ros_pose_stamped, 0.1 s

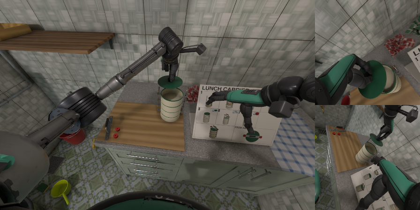R 377 -199 1182, 0 0 -100, 73 68 0, 96, tips 15 -33 109, 21 126 110, 3 127 111, -13 127 108, -30 122 87. L 579 10 1200, 0 -1 -100, -100 -1 0, 8, tips 15 -33 124, 23 -50 124, 6 -64 126, -10 -43 56, -22 -42 51. Base. Head 8 45. Camera 82 11 1506, 70 10 -71, 14 -99 0
right_pose: {position: {x: 0.3766, y: -0.1987, z: 1.1823}, orientation: {x: 0.399, y: 0.917, z: -0.001, w: 0.002}}
right_gripper: {position: 0.0960}
right_thumb: {thumb_x: 0.0150, thumb_y: -0.0332, thumb_z: 0.1092}
right_index: {index_x: 0.0208, index_y: 0.1260, index_z: 0.1104}
right_middle: {middle_x: 0.0035, middle_y: 0.1267, middle_z: 0.1114}
right_ring: {ring_x: -0.0127, ring_y: 0.1273, ring_z: 0.1077}
right_little: {little_x: -0.0298, little_y: 0.1223, little_z: 0.0868}
left_pose: {position: {x: 0.5792, y: 0.0102, z: 1.1997}, orientation: {x: 0.712, y: -0.702, z: 0.005, w: 0.003}}
left_gripper: {position: 0.0083}
left_thumb: {thumb_x: 0.0146, thumb_y: -0.0334, thumb_z: 0.1242}
left_index: {index_x: 0.0227, index_y: -0.0497, index_z: 0.1239}
left_middle: {middle_x: 0.0063, middle_y: -0.0636, middle_z: 0.1261}
left_ring: {ring_x: -0.0100, ring_y: -0.0431, ring_z: 0.0558}
left_little: {little_x: -0.0217, little_y: -0.0416, little_z: 0.0507}
base: {forward: 0.0000, left: 0.0000, turn_left: 0.000}
head: {pan: 0.142, tilt: 0.784}

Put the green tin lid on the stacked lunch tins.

right_pose: {position: {x: 0.3762, y: -0.1983, z: 1.1824}, orientation: {x: 0.399, y: 0.917, z: -0.001, w: 0.002}}
right_thumb: {thumb_x: 0.0154, thumb_y: -0.0327, thumb_z: 0.1101}
right_index: {index_x: 0.0208, index_y: 0.1266, index_z: 0.1097}
right_middle: {middle_x: 0.0035, middle_y: 0.1268, middle_z: 0.1114}
right_little: {little_x: -0.0300, little_y: 0.1225, little_z: 0.0866}
left_pose: {position: {x: 0.5789, y: -0.0073, z: 1.1876}, orientation: {x: 0.711, y: -0.704, z: 0.011, w: 0.003}}
left_gripper: {position: 0.0000}
left_thumb: {thumb_x: 0.0136, thumb_y: -0.0524, thumb_z: 0.1172}
left_index: {index_x: 0.0222, index_y: -0.0483, index_z: 0.1233}
left_middle: {middle_x: 0.0053, middle_y: -0.0466, middle_z: 0.1171}
left_ring: {ring_x: -0.0100, ring_y: -0.0428, ring_z: 0.0558}
left_little: {little_x: -0.0213, little_y: -0.0414, little_z: 0.0510}
